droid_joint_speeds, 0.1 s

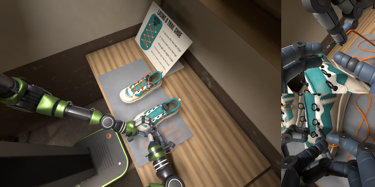R joints 12 -5 89 79 -99 49, 465 -95 118, 36 65 -67, 39 -76 -53, 0, tips 0 -8 145, 12 6 145, -12 -21 97. L joints -38 -14 81 72 -8 -37, 475 -57 117, 92 -38 13, -11 -57 -82, 14, tips 0 16 129, 12 -15 130, -12 -15 130. Torso joints 743. Base. Camera 361 -136 800, 19 37 -91, 89 -45 0

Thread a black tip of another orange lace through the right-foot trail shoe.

[0.00, 0.01, -0.01, 0.00, 0.00, 0.00, 1.00, 0.000, 0.000, 0.000, 0.000, 0.000, 0.000, 0.000, 0.000, 0.000, 0.00, 0.01, -0.01, 0.01, -0.01, -0.01, 0.89, 0.000, 0.000, 0.000, 0.000, 0.000, 0.000, 0.000, 0.000, 0.000, 0.000, 0.000, 0.000, 0.00]
